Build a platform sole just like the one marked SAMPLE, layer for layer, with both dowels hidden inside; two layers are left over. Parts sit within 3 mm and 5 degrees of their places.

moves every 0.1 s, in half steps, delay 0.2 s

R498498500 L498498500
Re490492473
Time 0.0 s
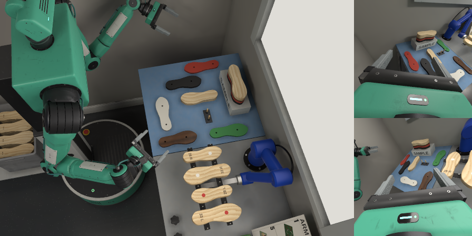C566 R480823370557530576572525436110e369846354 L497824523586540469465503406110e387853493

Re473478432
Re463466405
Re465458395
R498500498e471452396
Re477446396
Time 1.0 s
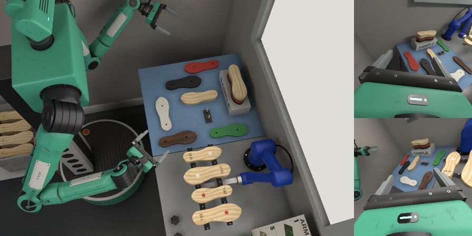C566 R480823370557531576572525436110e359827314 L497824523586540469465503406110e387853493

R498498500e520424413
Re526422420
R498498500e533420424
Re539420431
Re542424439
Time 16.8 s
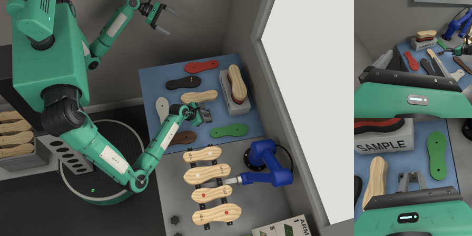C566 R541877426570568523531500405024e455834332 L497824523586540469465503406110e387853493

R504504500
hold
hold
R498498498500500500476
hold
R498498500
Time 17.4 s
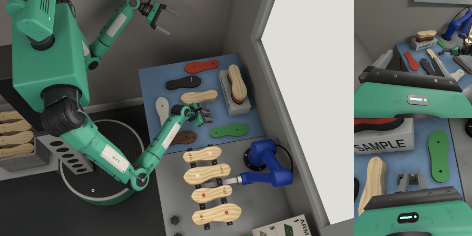C566 R543880426570568523531500405024e456834334 L497824523586540469465503406110e387853493

hold
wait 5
R498498502
hold
hold
R498494500
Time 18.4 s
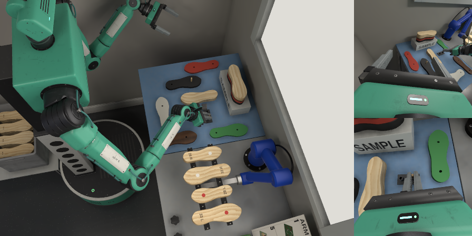C566 R543880426569568523531500405006e456834334 L497824523586540469465503406110e387853493

R498488500
R498480500
R498474500
R498468500
R498464502
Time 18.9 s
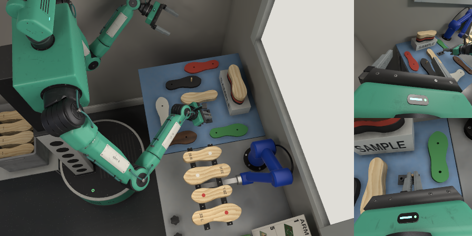C566 R543878426569568523531500405006e456834334 L497824523586540469465503406110e387853493

R494464506
R485468515500498500500
R470478530500494500500
R455486547500492500500
R442496562500490500500e486520533
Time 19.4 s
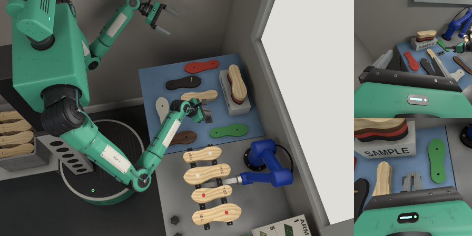C566 R542870428569568523532500405006e458832333 L497824523586540469465503406110e387853493

R431502573500488500500
R426506579500488500500
R426504579500488500500
R426504577500486500500
R424504577500486500500
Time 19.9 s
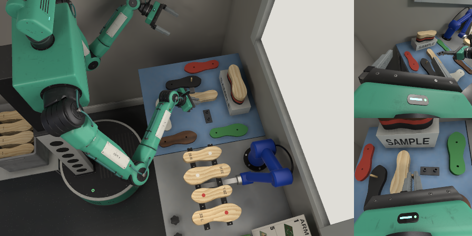C566 R526869444567568530541500409006e455837341 L497824523586540469465503406110e387853493

R424506577500488500500e480522551
R424506577500488500500e478520553
R429508573500488500500e480516551
R435508566500488500500
R448512551500490500500
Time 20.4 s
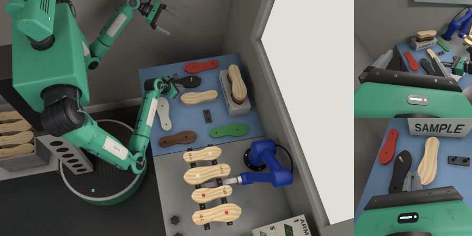C566 R506871465563568537551499414006e450842354 L497824523586540469465503406110e387853493

R464514534502494500500
R481514517502496500500
R489512507
hold
hold
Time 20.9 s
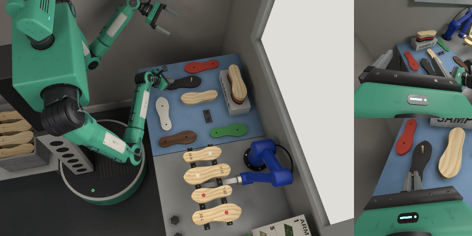C566 R495874477560568542557500418006e447844362 L497824523586540469465503406110e387853493

hold
hold
hold
R500498496
hold
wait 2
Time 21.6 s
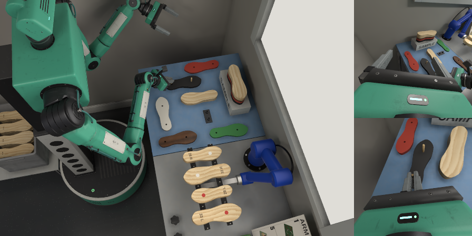C566 R494875477560568542557500418006e447844362 L497824523586540469465503406110e387853493

hold
R500500498
R500504498
R500506498
R500508500502500498500
R498508500
R498508498
R498508498
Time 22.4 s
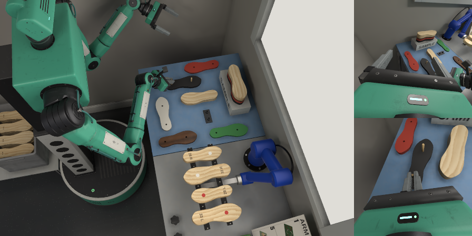C566 R495877477560568542557500418006e446844362 L497824523586540469465503406110e387853493

R498510498
R500508500
R498506498
R498504498
R498502498
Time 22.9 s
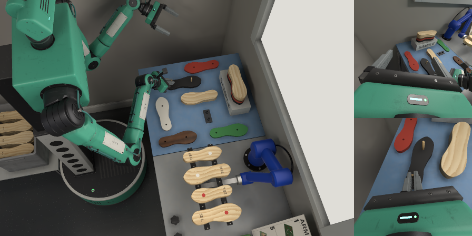C566 R495879477561567543557500418006e446844362 L497824523586540469465503406110e387853493

hold
hold
R498498498500500500518
hold
hold
hold
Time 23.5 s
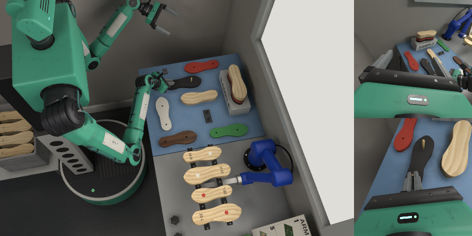C566 R495880477561567543557500418014e446845361 L497824523586540469465503406110e387853493

R500494500500500500540 L502502494504504500460
R500486500 L511506489508508501460
R498476494 L523516482518518501462
R497468484500502500500 L538530471530530502500
R498468468500504500500 L551540461538540503500
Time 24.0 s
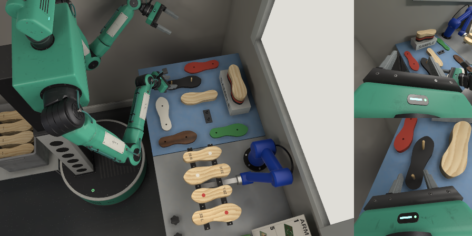C566 R495879477561567542557500418064e446844362 L498825522585541468462506408076e388853494

R498472448500506502500 L557546456544548503500
R495484423498510502500e484502443 L557550456546552501500
R495494405498512502500e475502430 L553550456544552499500
R493502397498512500500 L547548459542550499500
R493502395500512500500 L543548461542548499500
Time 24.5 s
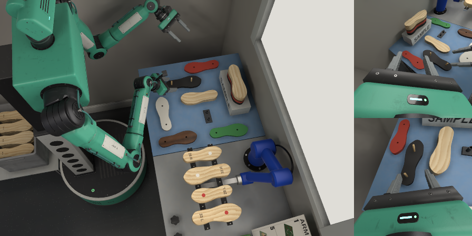C566 R495872467562568539553500416064e445844353 L512836513569556455431532435059e397849510

R493502393500514502500 L539548465540548499500
R493504393498514502500 L536546468536548499500
R493504395498514502500 L534546474534548498500
R495502395500514502500 L530548478534548498500
R493502395498514502500 L527548480534550500500
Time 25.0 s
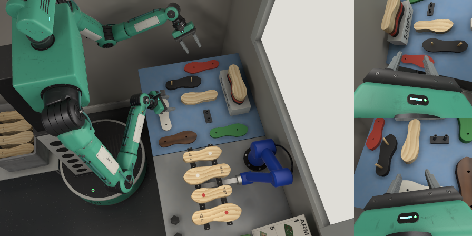C566 R493873442564569532544501410064e439841330 L523848504550572452414547481059e411841521

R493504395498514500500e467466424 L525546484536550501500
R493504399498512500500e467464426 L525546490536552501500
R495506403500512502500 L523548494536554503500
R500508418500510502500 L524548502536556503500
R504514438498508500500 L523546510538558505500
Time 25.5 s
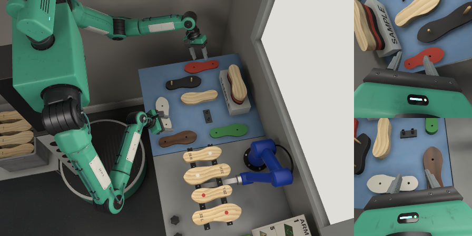C566 R492875411567571523532500405064e431832309 L532863499526588461420542542059e427832525

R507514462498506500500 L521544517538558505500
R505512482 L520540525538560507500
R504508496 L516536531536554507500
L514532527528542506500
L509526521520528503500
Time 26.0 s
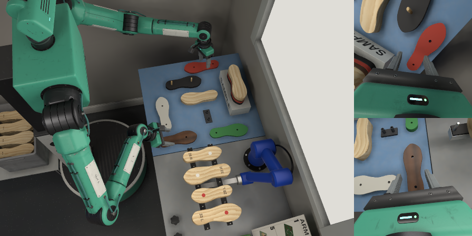C566 R494878397567572518526500403064e428826299 L538875502507598482450520584059e443820523

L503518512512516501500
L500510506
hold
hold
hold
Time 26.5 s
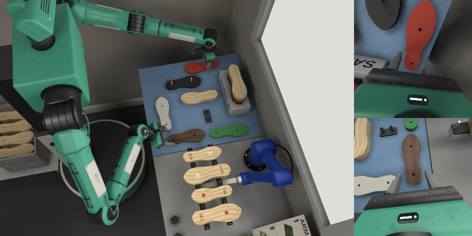C566 R494879397567572518526500403064e428826299 L541882507500600500476500597059e450815519

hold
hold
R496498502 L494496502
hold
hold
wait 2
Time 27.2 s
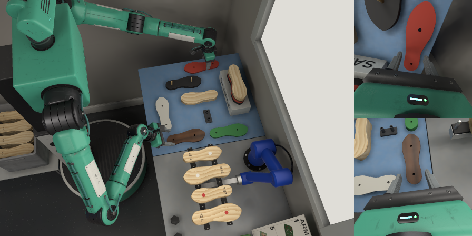C566 R494879397567572518526500403064e428826299 L541882507500600500476500597059e449816519

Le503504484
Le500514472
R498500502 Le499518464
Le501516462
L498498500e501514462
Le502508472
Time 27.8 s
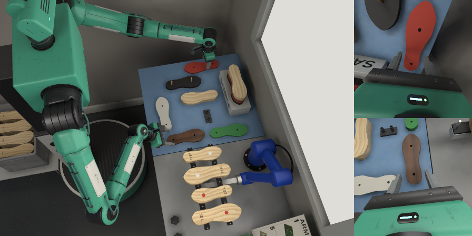C566 R494879397567572518526500403064e428826299 L541882507500600500476500597059e448818515

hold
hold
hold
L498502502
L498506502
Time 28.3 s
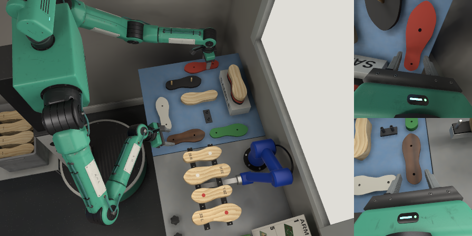C566 R494879397567572518526500403064e428826300 L541882507500600500476500597059e448821510

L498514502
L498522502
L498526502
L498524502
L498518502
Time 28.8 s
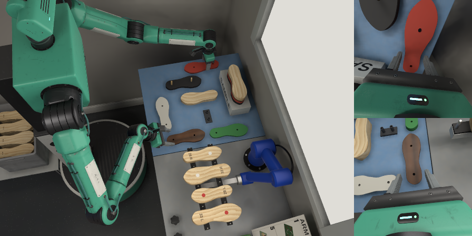C566 R494879397567572518526500403064e428826300 L541886507500600500476500597059e448821509

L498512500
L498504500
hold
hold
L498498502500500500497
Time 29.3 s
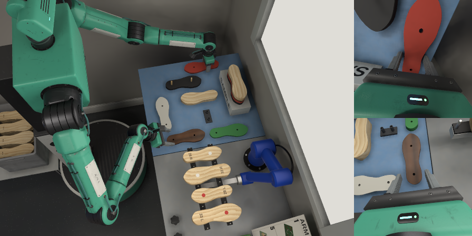C566 R494879397567572518526500403064e428826300 L541890507500600500476500597059e449820508

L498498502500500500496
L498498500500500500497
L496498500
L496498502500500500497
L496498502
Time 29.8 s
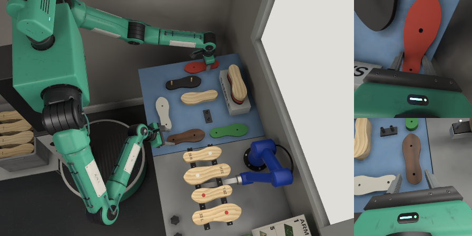C566 R494879397567572518526500403064e428826300 L541891508500600500476500597053e449820508

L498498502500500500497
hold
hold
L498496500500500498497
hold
